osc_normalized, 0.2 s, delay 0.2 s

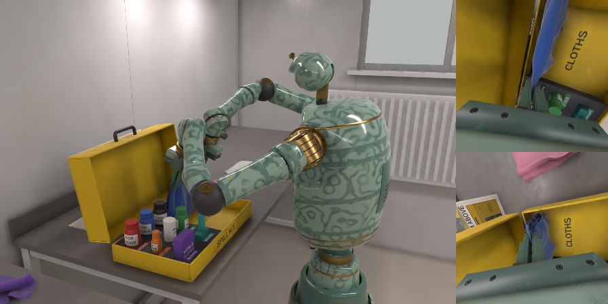R 500 127 169, 35 1 -94, -94 -3 -35, 4. L 497 288 168, 35 1 -94, -94 -4 -35, 5. Base. Camera -232 1322 667, 43 -85 -30, -89 -45 -1

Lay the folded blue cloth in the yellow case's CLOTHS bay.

[-0.092, -0.003, -0.058, 0.001, 0.019, 0.000, 1.00, -0.093, -0.004, -0.056, 0.001, 0.016, 0.000, 0.97, 0.000, 0.000, 0.000]
